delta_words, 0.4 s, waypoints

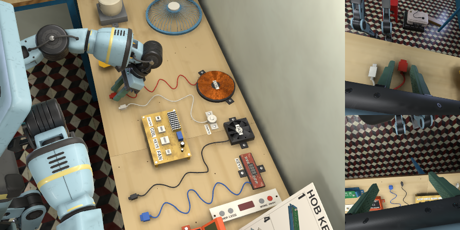R -260 886 459, 0 100 0, -41 0 91, 110. L -199 1118 867, -63 75 -17, -26 0 97, 34. Camera 1139, 0 82 57, 100 0 0

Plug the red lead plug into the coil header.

R right 0 L down 6 tipaway 0
